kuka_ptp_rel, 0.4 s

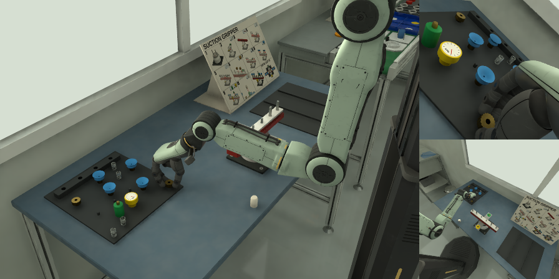R joints 10 -4 106 0 -65 0, 552 -64 27, 0 0 -100, 98 -17 0, 20, tips 19 37 149, 31 75 150, 8 77 150, -13 49 80. Torso joints 737. Base. Camera 202 921 916, 18 -80 -57, -98 -21 -1

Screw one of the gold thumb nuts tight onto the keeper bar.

PTP_REL {A1 0.21, A2 0.15, A3 0.87, A4 0.14, A5 -1.01, A6 -0.22}
GRIP(2.4)
SET_thumb({thumb_x 1.0, thumb_y 11.1, thumb_z -3.7})
SET_index({index_x -1.4, index_y -6.6, index_z -2.2})
SET_middle({middle_x 0.0, middle_y -6.5, middle_z -2.2})
SET_ring({ring_x 0.0, ring_y 0.1, ring_z -4.6})
